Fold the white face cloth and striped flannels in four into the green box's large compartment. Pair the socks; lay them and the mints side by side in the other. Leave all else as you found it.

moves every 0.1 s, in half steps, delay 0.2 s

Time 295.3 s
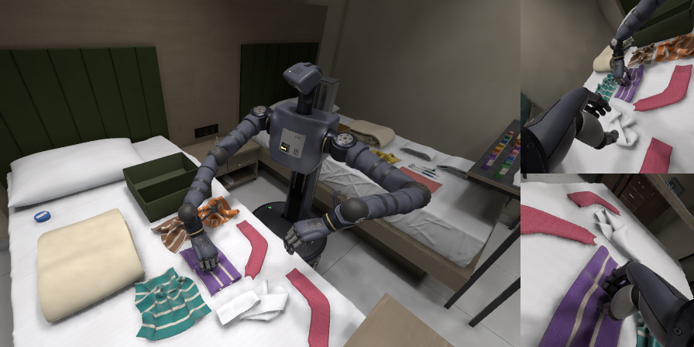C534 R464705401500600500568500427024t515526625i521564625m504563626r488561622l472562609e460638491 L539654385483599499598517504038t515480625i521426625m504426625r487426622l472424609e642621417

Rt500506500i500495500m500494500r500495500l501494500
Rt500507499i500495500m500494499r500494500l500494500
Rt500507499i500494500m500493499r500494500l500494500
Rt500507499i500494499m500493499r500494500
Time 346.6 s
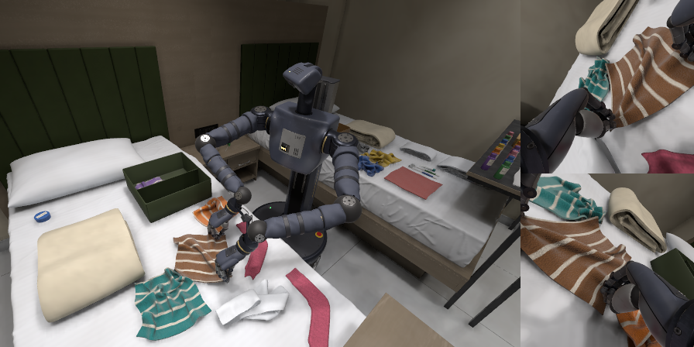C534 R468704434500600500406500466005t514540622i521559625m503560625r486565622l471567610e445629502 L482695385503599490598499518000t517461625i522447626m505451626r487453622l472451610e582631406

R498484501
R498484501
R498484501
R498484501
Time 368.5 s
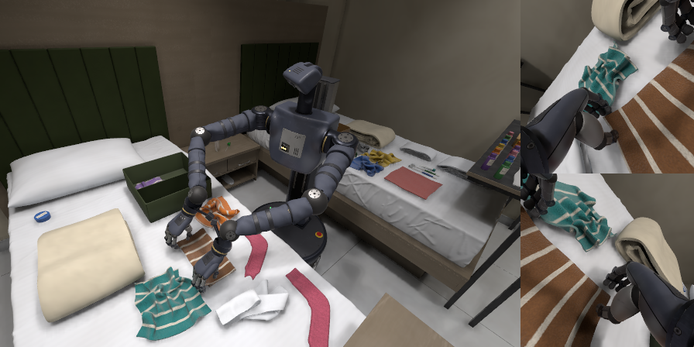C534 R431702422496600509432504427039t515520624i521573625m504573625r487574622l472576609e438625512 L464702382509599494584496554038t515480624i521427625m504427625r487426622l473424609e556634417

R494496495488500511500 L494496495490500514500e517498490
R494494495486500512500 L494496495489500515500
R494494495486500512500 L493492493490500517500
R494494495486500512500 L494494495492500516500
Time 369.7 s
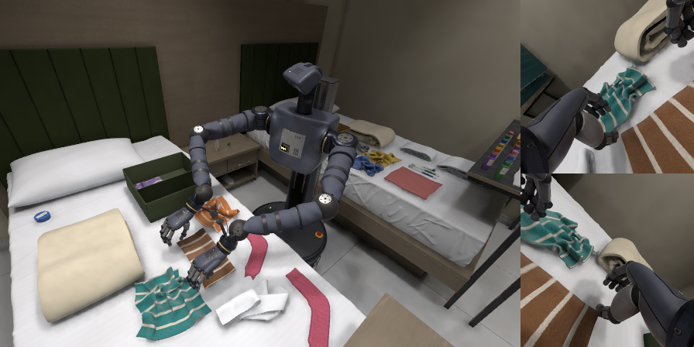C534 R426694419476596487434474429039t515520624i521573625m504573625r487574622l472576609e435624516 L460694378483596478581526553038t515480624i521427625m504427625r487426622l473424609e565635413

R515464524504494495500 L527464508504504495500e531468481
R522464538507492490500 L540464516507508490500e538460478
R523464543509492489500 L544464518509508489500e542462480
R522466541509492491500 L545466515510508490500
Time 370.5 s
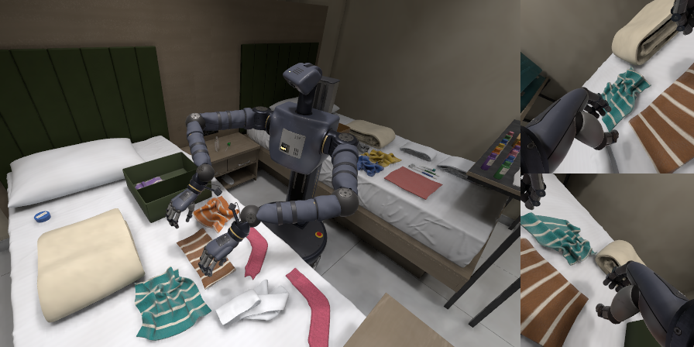C534 R432679430485598492439484423039t515520624i521573625m504573625r487574622l472576609e429613528 L472679382490599487587515547038t515480624i521427625m504427625r487426622l473424609e578623406

R508488514 L516488506
R502498503
R500502500502500499500
hold
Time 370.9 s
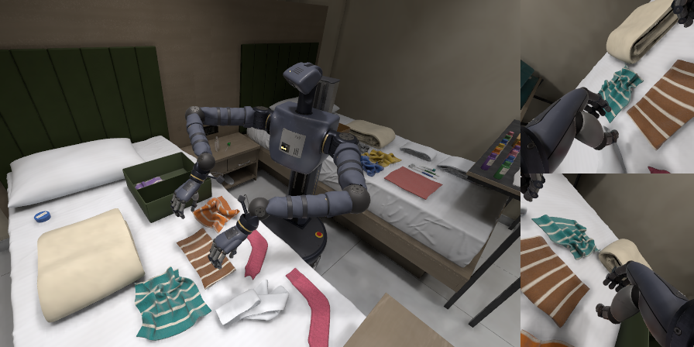C534 R436673437490599495442491419039t515520624i521573625m504573625r487574622l472576609e428608533 L479673385494599491589509544038t515480624i521427625m504427625r487426622l473424609e584618404

hold
hold
hold
hold
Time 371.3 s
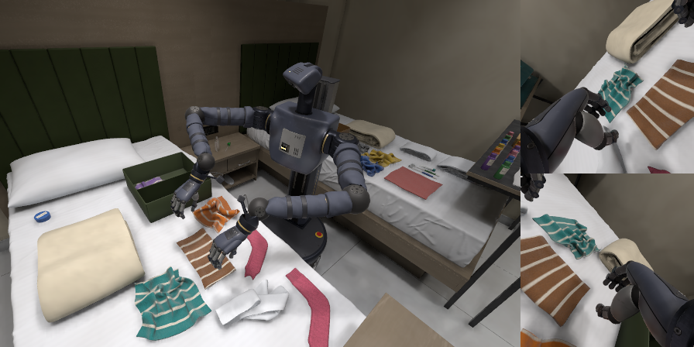C534 R436674437491600496442491419039t515520624i521573625m504573625r487574622l472576609e428608533 L479674385495600492589508544038t515480624i521427625m504427625r487426622l473424609e584618404

hold
R507502490500488497500t500491500i500509500m500509500r500509500l500509500 L528490498501506502500
R513506481500476497500t500483500i500518500m500518500r501516500l501514500 L555480498500512503500
R515508477500472497500t500479500i500522500m500521500r501521500l500518498 L568474496501512504500
R517508478502472496500m500515500r500515500 L567476497502514503500
R514508478502472496500t500492500l500507497 L565476498502514503500e572484501
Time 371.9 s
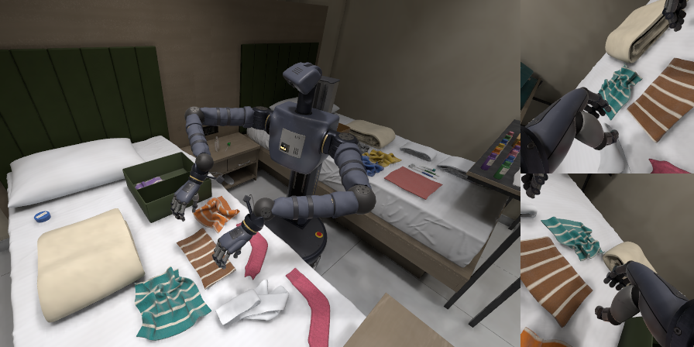C534 R437675435492600496449492414055t515512624i521582626m504582625r487582622l472585609e428609533 L485672384493599492591509540038t515480624i521427625m504427625r487426622l473424609e590618404

R515508477500472497500 L565478498502514503500
R515508477500472497500e504498488 L567476497502512503500
R515508477502472496500e506496481 L567476497504512502500
R517510478501472494500e506500484 L565478498504514502500
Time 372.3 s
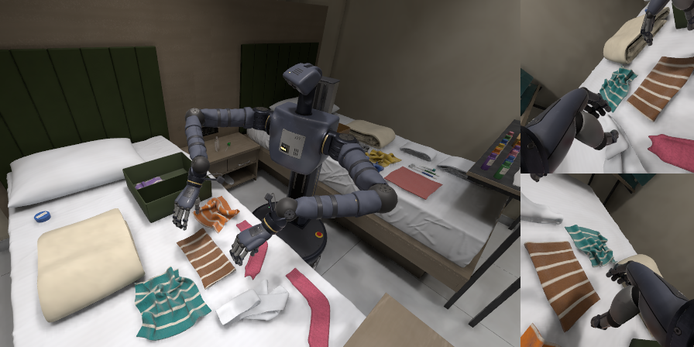C534 R440676431496600496466495406085t515497624i521597625m504596625r487597622l473595607e428610530 L497667384490599493594512532038t515480624i521427625m504427625r487426622l473424609e607615404

R517512478499470496500 L562480498502514503500
R514512478499468498500 L553480499502512503500
R515520480500468500500 L544486500501508502500
R518524480500466500500 L538490502500508500500
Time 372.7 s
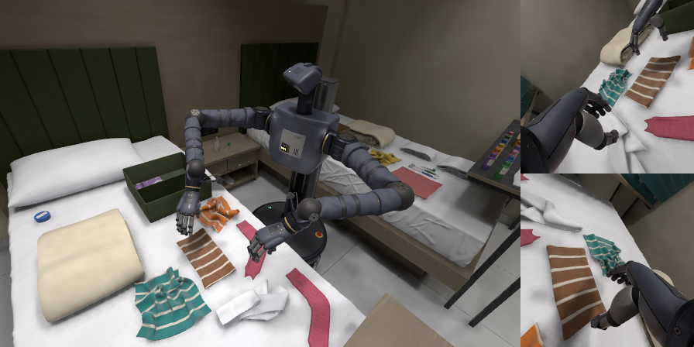C534 R445679425500600496490496401085t515497624i521597625m504597625r487597622l473595607e430610526 L513662383487599496597514522038t515480624i521427625m504427625r487426622l473424609e621614407

R517522478500466500500 L538490502500508500500
R516522481501466502500 L538488502501508502500
R516522481501466502500 L538488502501508502500
R518522480500464500500 L538490502501508502500
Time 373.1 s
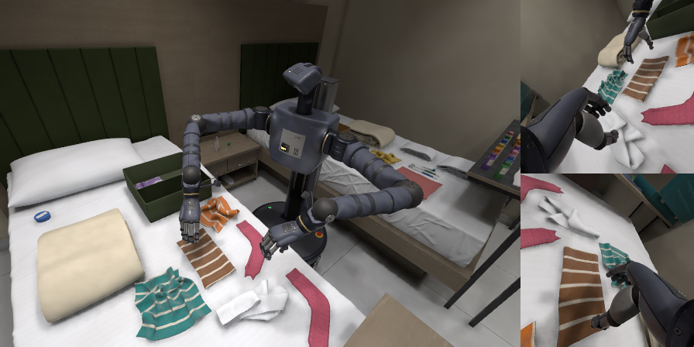C534 R448683421501600497512497401085t515497624i521597625m504597625r487597622l473595607e432615521 L521659384486599497598515516038t515480624i521427625m504427625r487426622l473424609e629614410

R517524478500464500500 L536488502500508500500
R515524480500466500500 L537488501500506500500
R516522481500466500500 L538488502501508502500
R518522480500466500500e532524458 L538488502501508502500
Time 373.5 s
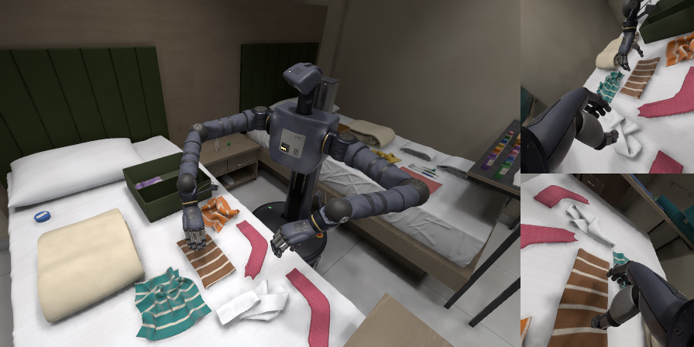C534 R452688416501600498540498409085t515497624i521597625m504597625r487597622l473595607e435624515 L530656384484599498598516510038t515480624i521427625m504427625r487426622l473424609e636614413

R518522480498468501500 L536490502498506501500
R509524489498480501500 L523494501500504500500
R503526498
R498526501
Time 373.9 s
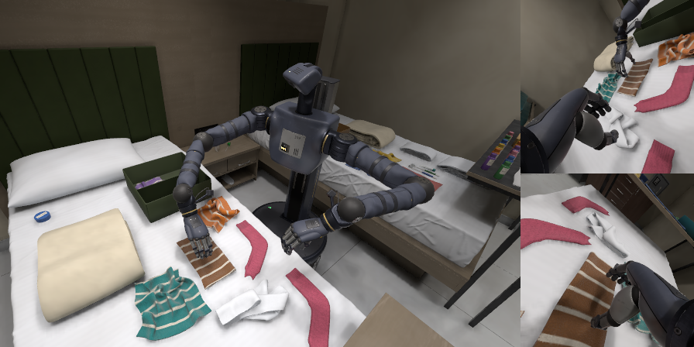C534 R456693411502600498562497421085t515497624i521597625m504597625r487597622l473595607e442630506 L539654384483599499598517505038t515480624i521427625m504427625r487426622l473424609e642614417

R498526501500500500500 L498500501500500500500
R500526500
R502524499
R500514500
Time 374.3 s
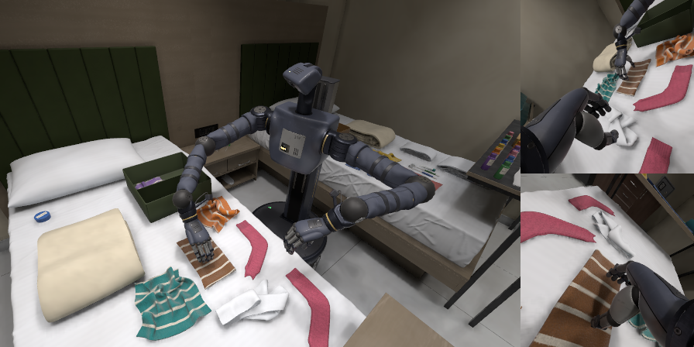C534 R456699411502600498564497423085t515497624i521597625m504597625r487597622l473595607e444633505 L539654385483599499598517504038t515480624i521427625m504427625r487426622l473424609e643614417

hold
hold
hold
R500502500
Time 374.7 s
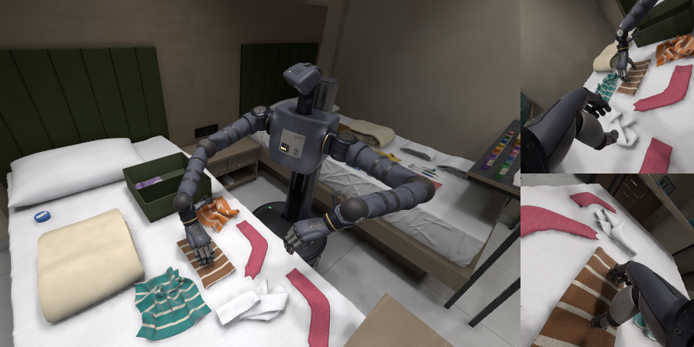C534 R456702411502600498564497423085t515497624i521597625m504597625r487597622l473595607e445635504 L539654385483599499598517504038t515480624i521427625m504427625r487426622l473424609e643614417

R500506500
R500508500
R500508500
R500508500
R500508500
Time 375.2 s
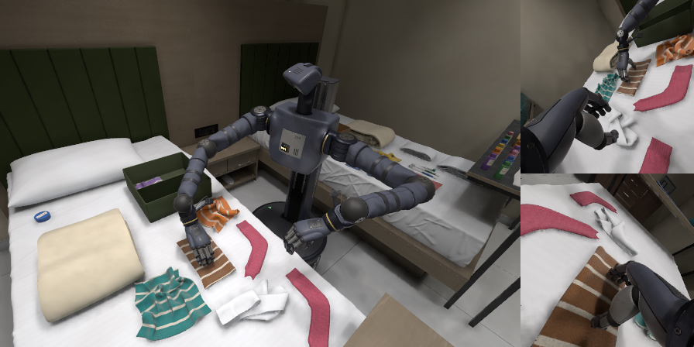C534 R456703411502600498564497423085t515497624i521597625m504597625r487597622l473595607e446636504 L539654385483599499598517504038t515480624i521427625m504427625r487426622l473424609e643614417

R500508500
R500506500
R500504500
hold
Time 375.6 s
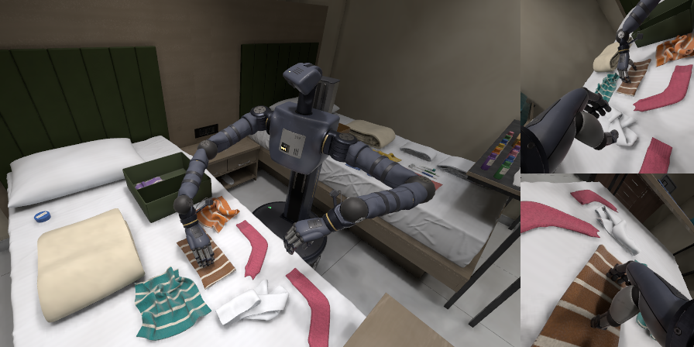C534 R456705411502600498564497423085t515497624i521597625m504597625r487597622l473595607e446637504 L539654385483599499598517504038t515480624i521427625m504427625r487426622l473424609e643614417

hold
Rt500505500i500496500m500496500r500496500l499495502
Rt500506500i500495500m500495500
Ri500495500m500495500r500495500l500494502
Rt500507500i500495500m500495500r500495500l500496500
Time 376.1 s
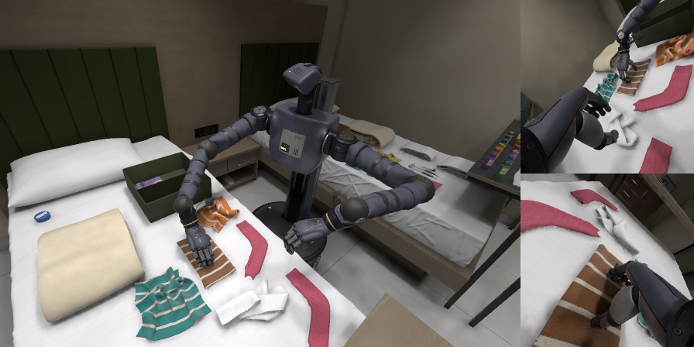C534 R456705411502600498564497423083t515498624i521595625m504595625r487595622l473592608e446637504 L540654385483599499598517504038t515480624i521427625m504427625r487426622l473424609e643614417

Rt500507500i500495500m500495500r500495500l500498500
Rt500507500i500494500m500495500r500495500l499500499
Rt500507500i500494500m500495500r500495500l499502498
Rt500507500i500494500m500495500r500495500
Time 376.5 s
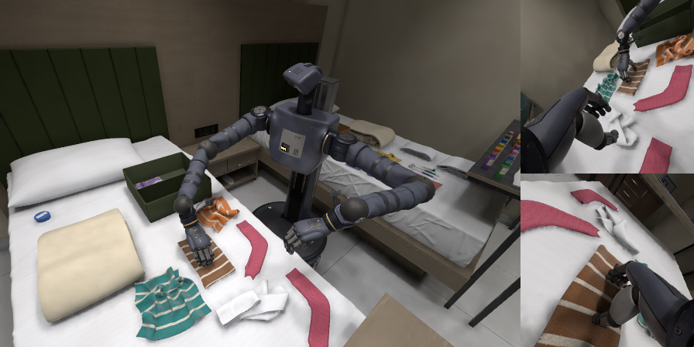C534 R456705411502600498564497423072t515503624i521589625m504590625r487589622l473583611e446637504 L540654385483599499598517504038t515480624i521427625m504427625r487426622l473424609e643614417

Rt500507500i500494500m500495500r500495500
Rt500506500i500494500m500495500r500495500l500497499
Rt500506500i500495500m500495500r500495500l500494500
Rt500506500i500495500m500495500r500495500l500494500
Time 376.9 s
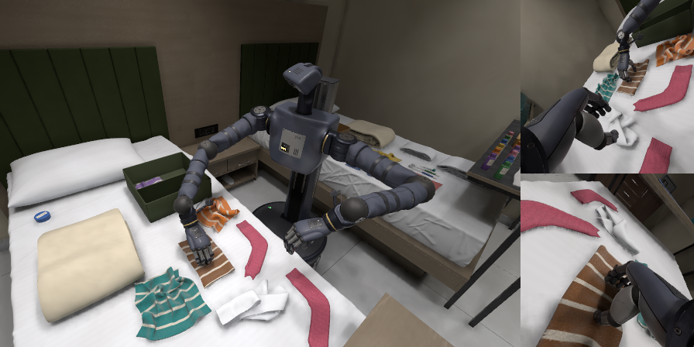C534 R456705411502600498564497423061t515508624i521583625m504585625r487583622l472585609e446637504 L540654385483599499598517504038t515480624i521427625m504427625r487426622l473424609e643614417

Ri500495500m500495500r500495500l500494500
Rt500506500i500495500m500495500r500495500l500494500
Ri500495500m500495500r500495500l500494500
Rt500505500i500495500m500495500r500495500l500494500
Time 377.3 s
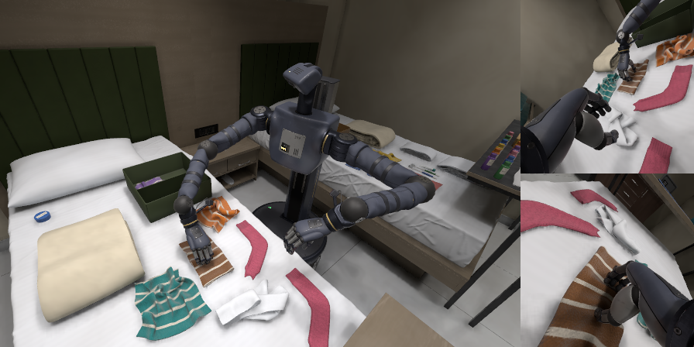C534 R456705411502600498564497423053t515512624i521578625m504581625r487577622l472578609e446637504 L540654385483599499598517504038t515480624i521427625m504427625r487426622l473424609e643614417

Rt500505500i500495500m500495500r500495500l500494500
Rt501505500i500495500m500495500r500495500l500495500
Rt501505500i500495500m500495500r500495500l500495500
Rt500505500i500495500m500494500r500494500l500495500
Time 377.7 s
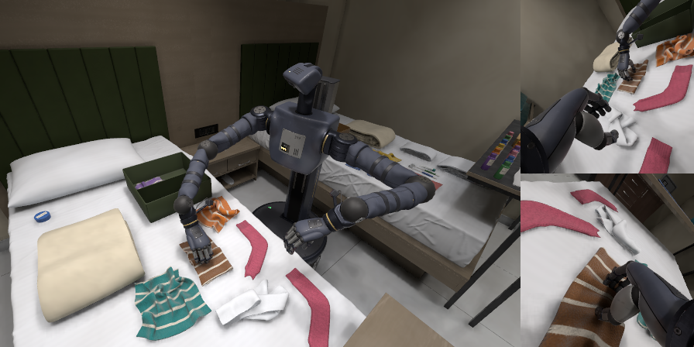C534 R456705411502600498564497423044t514515624i521573625m504575626r487571622l472569609e446637504 L540654385483599499598517504038t515480624i521427625m504427625r487426622l473424609e643614417

Rt500505500i500494500m500494500r500494500l500495500
Rt500505500i500494500m500494500r500494500l500495500
Rt500506500i500494500m500494500r500494500l500495500
Rt500506500i500494500m500494500r500494500l500495500
